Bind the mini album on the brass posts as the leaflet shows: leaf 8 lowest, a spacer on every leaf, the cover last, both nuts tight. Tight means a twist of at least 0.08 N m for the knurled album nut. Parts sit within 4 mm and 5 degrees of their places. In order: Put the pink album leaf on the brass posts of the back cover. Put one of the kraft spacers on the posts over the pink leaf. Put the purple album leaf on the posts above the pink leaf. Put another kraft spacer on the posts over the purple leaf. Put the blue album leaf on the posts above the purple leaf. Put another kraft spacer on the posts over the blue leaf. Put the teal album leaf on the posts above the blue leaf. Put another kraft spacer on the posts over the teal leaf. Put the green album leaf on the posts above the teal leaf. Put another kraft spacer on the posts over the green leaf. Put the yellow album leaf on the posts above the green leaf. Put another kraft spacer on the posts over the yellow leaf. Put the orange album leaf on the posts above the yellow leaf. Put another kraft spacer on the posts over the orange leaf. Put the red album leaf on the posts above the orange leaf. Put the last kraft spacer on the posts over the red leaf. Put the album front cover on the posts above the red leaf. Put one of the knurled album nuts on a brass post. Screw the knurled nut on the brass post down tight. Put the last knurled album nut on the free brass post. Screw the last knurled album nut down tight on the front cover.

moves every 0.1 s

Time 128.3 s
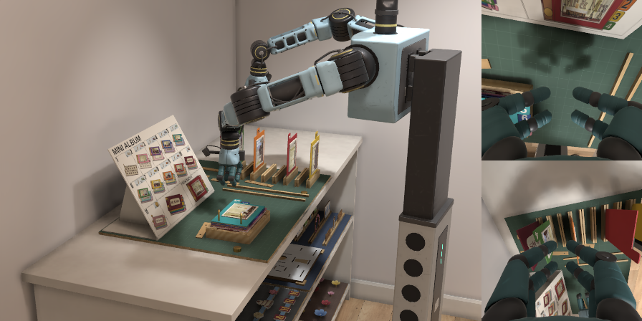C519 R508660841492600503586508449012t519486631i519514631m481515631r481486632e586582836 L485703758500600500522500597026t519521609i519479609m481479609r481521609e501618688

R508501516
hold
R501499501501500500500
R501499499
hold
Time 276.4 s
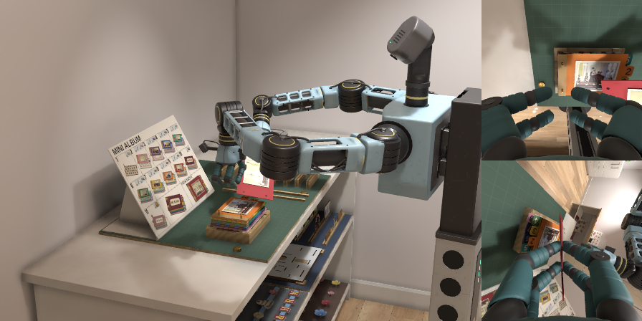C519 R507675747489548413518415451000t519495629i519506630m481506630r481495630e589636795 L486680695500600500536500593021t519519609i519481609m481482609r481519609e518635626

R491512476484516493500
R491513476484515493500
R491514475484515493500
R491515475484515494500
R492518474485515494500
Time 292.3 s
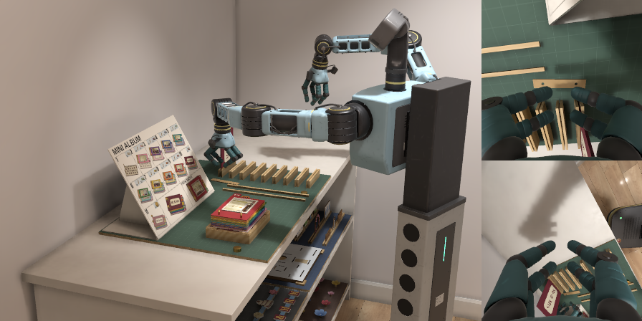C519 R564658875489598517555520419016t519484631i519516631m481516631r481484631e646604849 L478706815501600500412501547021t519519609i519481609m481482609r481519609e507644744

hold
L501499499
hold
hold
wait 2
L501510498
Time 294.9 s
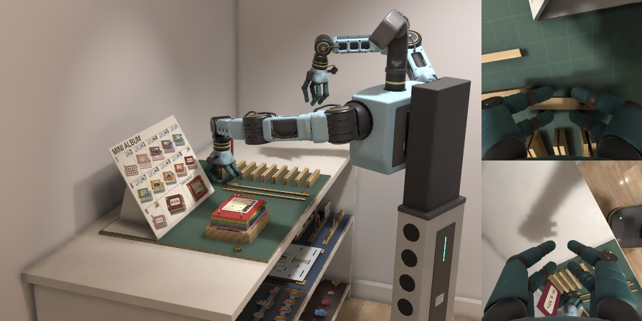C519 R564659875489598517555520419016t519484631i519516631m481516631r481484631e646604849 L476721813500600500415500552020t519519609i519482609m481482609r481518609e508651744

L500482497500519500500i500499500
L501481499500522500500
L501481499500524500500
L501482498500524500500
L502483495500524500500
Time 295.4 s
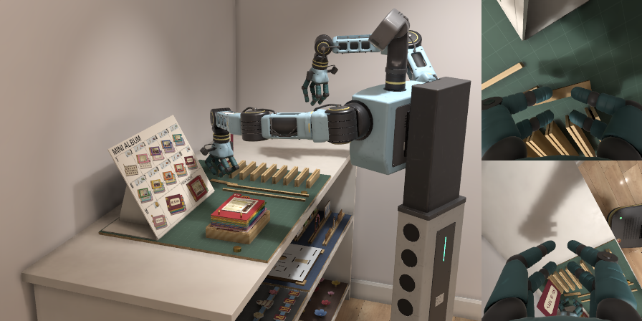C519 R564659875489598517555520419016t519484631i519516631m481516631r481484631e646604849 L477714812500600500437500577021t519519609i519481609m481482609r481518609e506647742

L502483492500523500500
L503484486500523499500
L504485479500524499500
L505487467500523500500
L507489458500523500500
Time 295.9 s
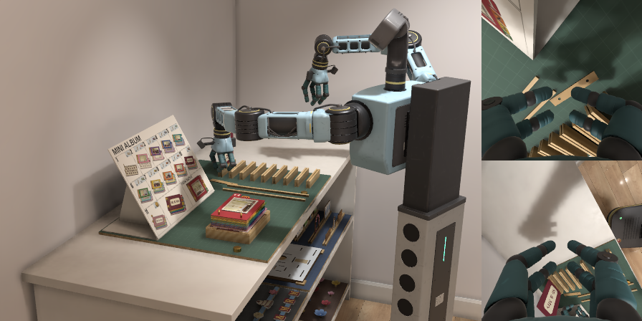C519 R564659875489598517555520419016t519484631i519516631m481516631r481484631e646604849 L478707804499600500467499594021t519519609i519481609m481482609r481518609e502644733

L510490458500522500500
L512490466499522499500
L515488484499523499500
L516486501499523499500
L515488515499524499500
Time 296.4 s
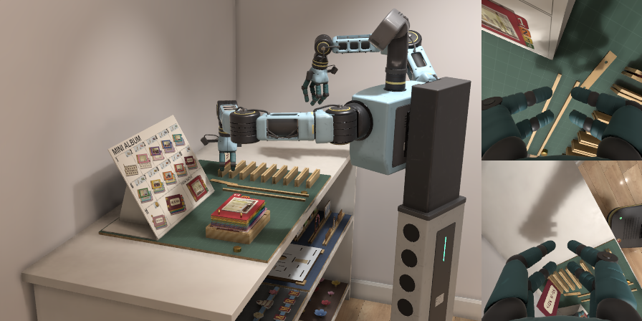C519 R564658874489598517555520419016t519484631i519516631m481516631r481484631e646604849 L483703795499600500500500600021t519519609i519481609m481482609r481518609e498642720

L511492522500524499500
L503499525500524500500
L496506526500523500500
L490513527500523500500
L486518527500523500500
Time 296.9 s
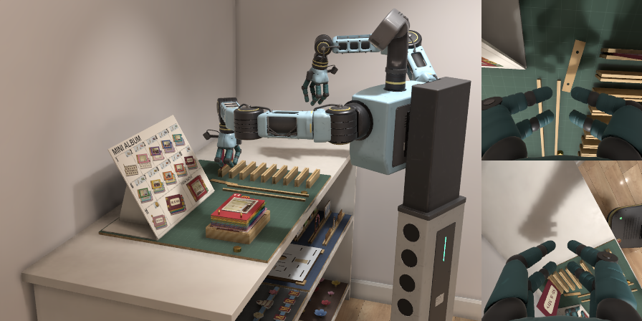C519 R564659875489598517555520419016t519484631i519516631m481516631r481484631e646604849 L482704806501600499535500594021t519519609i519481609m481482609r481518609e501642731

L487519522501519501500
L490518516501514501500
L495512509501508501500
hold
hold
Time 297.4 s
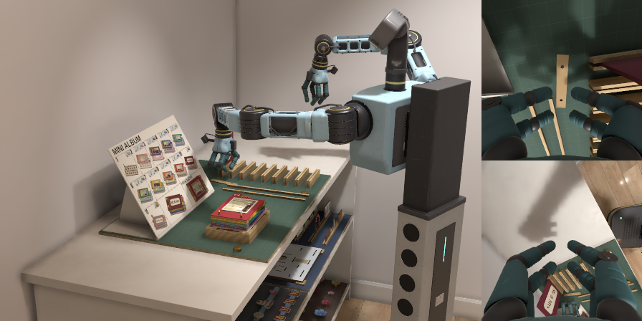C519 R564659875489598517555520419016t519484631i519516631m481516631r481484631e646603849 L479710812500600499550500587021t519519609i519481609m481482609r481518609e505645741

L500500499
hold
hold
L499512499500502500500
L499524500500503500500
L499531499
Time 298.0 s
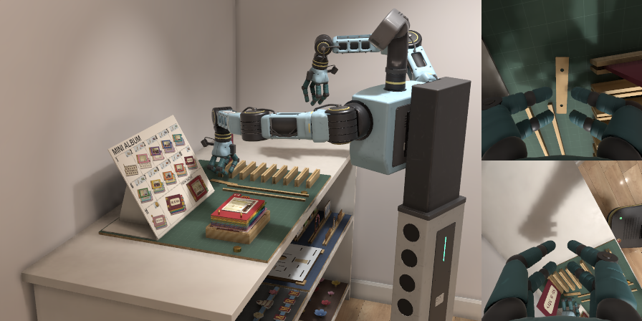C519 R565659875489598517555520419016t519484631i519516631m481516631r481484631e646604849 L478715813501600499552500586021t519519609i519481609m481482609r481518609e506647742

L500529499
L500521499
L501513499
L501507498
hold
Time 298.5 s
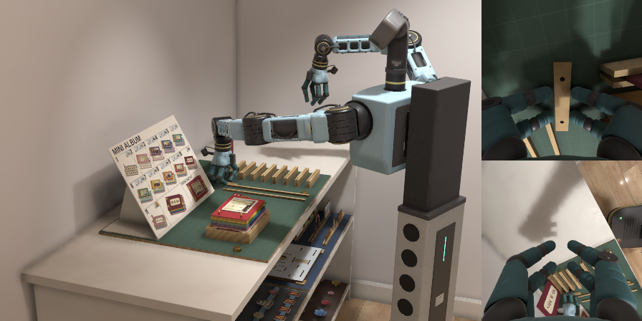C519 R565659875489598517555520419016t519484631i519516631m481516631r481484631e646604849 L478722813500600500552500585021t519519609i519481609m481482609r481518609e508651744

hold
Lr500501500
hold
Lt500500501i500501501
Lt500497501i500503501m500503501r500497501
Lt500496501i500505501m500505501r500496501
Lt500495500i500505500m500505500r500495500
Lt500495500i500505500m500505500r500495500
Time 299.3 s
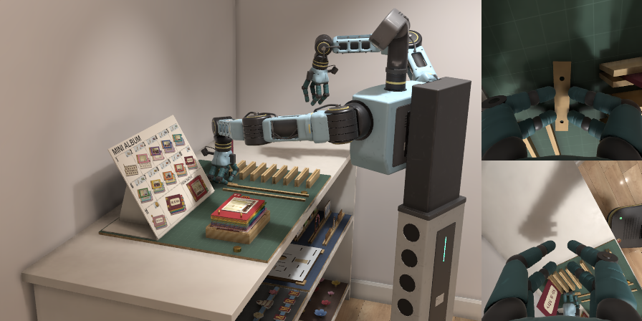C519 R565659875489598517555520419016t519484631i519516631m481516631r481484631e646604849 L478722813500600500552500585013t519515609i519485609m481486609r481515609e508651743

Lt500495500i500505500m500505500r500495500
Lt500500499i500501499m500501499r500499499
Lt500498498i500504497m500504497r500496497
Lt500497498i500504497m500505497r500496497
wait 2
L501500499
L501497499
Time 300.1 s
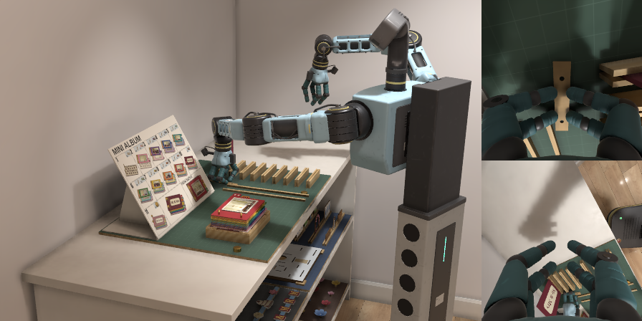C519 R565659875489598517555520419016t519484631i519516631m481516631r481484631e646604849 L478722813500600500552500585010t519513609i519487608m481487609r481513609e508651744

L501493498
L502488494501502500500
L504483488501504499500
L507478477502507498500
L510472467503510497500
